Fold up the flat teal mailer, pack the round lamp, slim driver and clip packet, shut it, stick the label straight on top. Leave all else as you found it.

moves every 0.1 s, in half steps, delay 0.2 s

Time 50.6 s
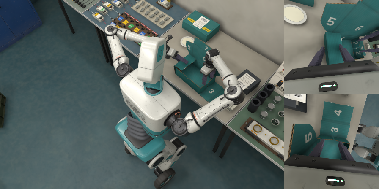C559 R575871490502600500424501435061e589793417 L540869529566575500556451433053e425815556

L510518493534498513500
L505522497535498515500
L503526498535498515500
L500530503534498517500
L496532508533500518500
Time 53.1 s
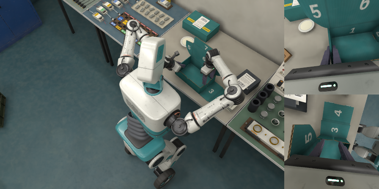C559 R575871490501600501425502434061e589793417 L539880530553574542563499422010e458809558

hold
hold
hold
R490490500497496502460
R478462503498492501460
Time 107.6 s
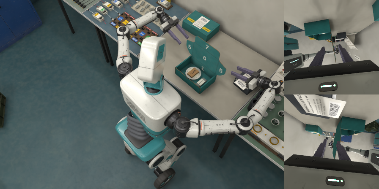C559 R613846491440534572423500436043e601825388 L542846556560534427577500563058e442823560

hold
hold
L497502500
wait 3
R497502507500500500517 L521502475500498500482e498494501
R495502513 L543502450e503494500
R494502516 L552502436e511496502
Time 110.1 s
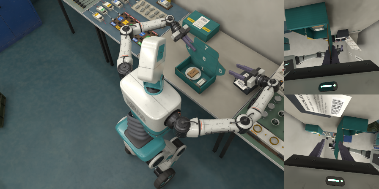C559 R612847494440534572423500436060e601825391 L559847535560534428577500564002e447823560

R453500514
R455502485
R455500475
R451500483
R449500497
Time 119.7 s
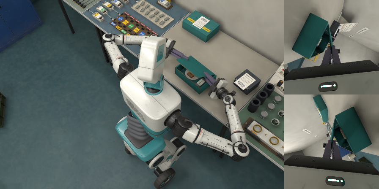C559 R568857494461520590457582463006e593840359 L545857523582520446544418536006e416831553

hold
hold
L501502502497498500508
hold
hold
hold
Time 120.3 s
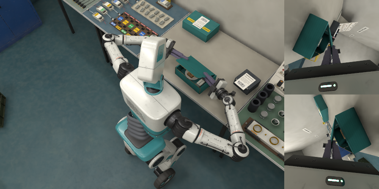C559 R568857494461520590457582463006e593839359 L545857523582520446544418536006e416831553

L500498500500500500500
L500498500500500500497
hold
L486498518499500498509
L462498544
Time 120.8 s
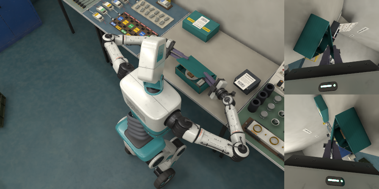C559 R568857494462520590456582463006e593839358 L545857523582520446544418537015e416831553

L450488550501498504500
L449468531499494513500
L460446502499492523500
L471432476499488530500
L486436456499486533500
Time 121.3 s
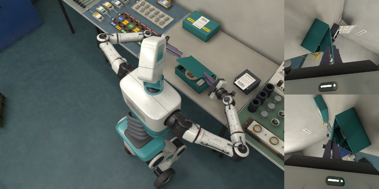C559 R568857494462520590456582463006e593839358 L534853531582525448548421539014e408826549

L502446444497486534500
L522462438495486535500
Re499504498 L538474429495486535500e581494545
Re500500500 L546480426497484534500
L549482424497484534500
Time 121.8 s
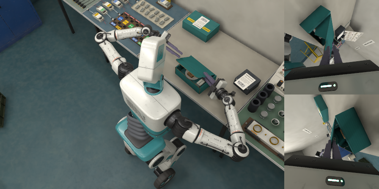C559 R568857494462520590456582463006e593839358 L534838517576550458565440546014e408822549

R500502500501500502500 L549486424496484532500
L548488422496484532500
L545498422497484534500e641434498
L542512421497484534500
L530516442497488524500
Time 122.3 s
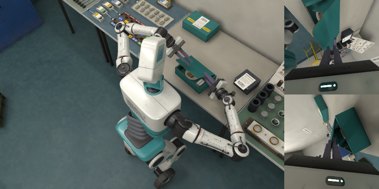C559 R568857494462520590456582463006e593839358 L547834496562571466573463557014e442813559

L513508474
L500502497498500501500
L498500501
L500500500500500500486
L499502498
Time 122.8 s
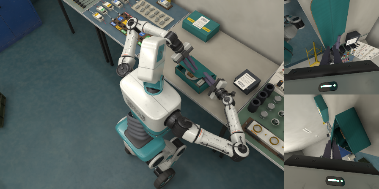C559 R568857494462520590456582463006e593839358 L552837487553579470574474562014e462803556

L498508497
L497512495
L494512495
L490520493
L486532488
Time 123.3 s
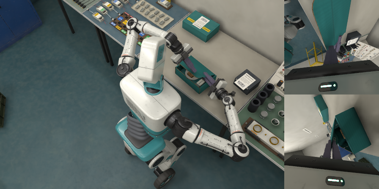C559 R568857494462520590456582463006e593839359 L551839486553579470574474562000e462804556

L487544489
L494550495
L502554503
L514552512
L524546520
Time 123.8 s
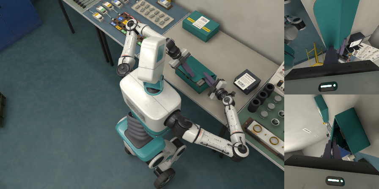C559 R568857494462520590457583463006e593840358 L548848484554579470574474562000e461807557

L531540527
R492504496505498497500 L525538521e506516501
R487514492514496485500 L509540509e501514502
R486522490521496478500 L497542500e495512503
R486524490523498477500 L496546498
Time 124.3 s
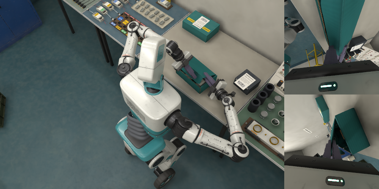C559 R569858494464519591460585466006e592840358 L553858488553579469574474562000e462814558

R487518492516498484500 L492526496
L485496489
R493502497503496500500 L488456501
L499424520
L517440544
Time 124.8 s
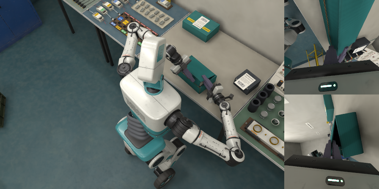C559 R566862493465512593474594478006e588849355 L550861486553579470574474562000e460814558

L531492564
L528522556
L512516528
R500502500501500502500
hold
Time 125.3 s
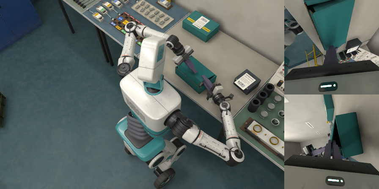C559 R566862493464512593474594478006e588849355 L555856498553579469574474562000e457815559

R500502500501500502510
hold
hold
hold
hold
hold
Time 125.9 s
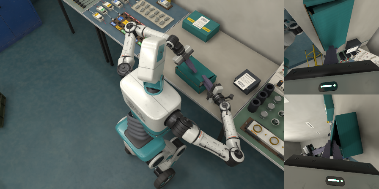C559 R566863493464512593474594478016e588850355 L555856498553579470574474562000e457815559

hold
hold
R524498471
R549500441e479480449
R561500427e474478443
R556500433e472490454 L499504498
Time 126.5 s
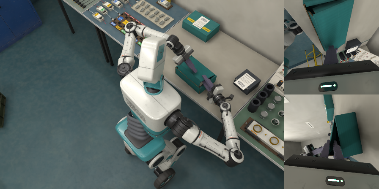C559 R568863490464512593474594478016e587850353 L555856498553579470574474562000e457815559

R533502460e480498472 L497520495
L491538491
R501500502 L493544493
L494542495
R500500500 L495538496
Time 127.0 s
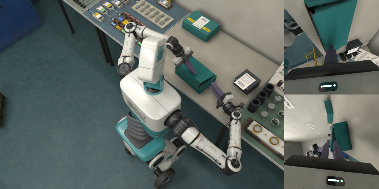C559 R579863477464511593474594478016e581846343 L554861497553579470574474562000e456817559

L496532498
L499520498
L499504498
L500480500
L500462500e503476498
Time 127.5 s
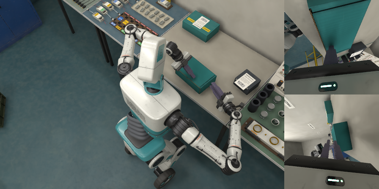C559 R579863477464511593474594478016e581846343 L553868496553579470574474562000e456820559

L500470500
hold
hold
hold
hold
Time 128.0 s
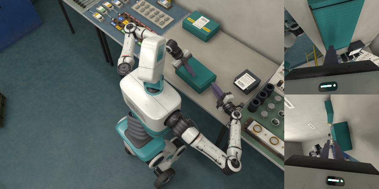C559 R579863477464511593474594478016e581846343 L553863496553579470574474562000e456817559

L503500500
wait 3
R500502500
hold
Re498494501 Le498492501
Re497488502 Le498488501
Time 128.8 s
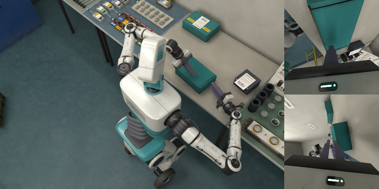C559 R579863477464511593474594478016e581846343 L553863496553579470574474562000e456817559

Re497486502 L500502500e498486501
Re497486502 Le498484501
R500502500e495484503 Le498482501
Re493482505 Le498480501
Re493480505 Le498478501
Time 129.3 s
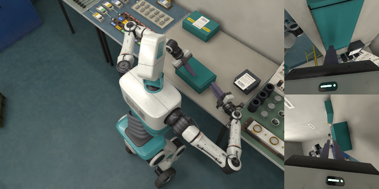C559 R579863477464511593474594478016e581844344 L553863496553579470574474562000e456814559

Re493480505 Le498478501
Re492482506 Le500480500
Re492482506 Le500480500
Re490486507 Le500480500
Re485490506 Le499480498
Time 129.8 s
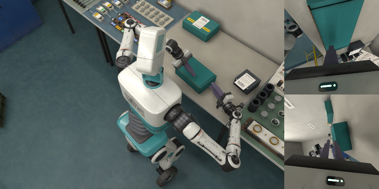C559 R579863477464511593474594479016e578838346 L553863496553579470574474562000e456807559

Re483492507 Le499478498
R500500500e483494507 Le499480498
R500500500e486496505 Le499486498
Re490498503 L498498501e500490500
Le502490499
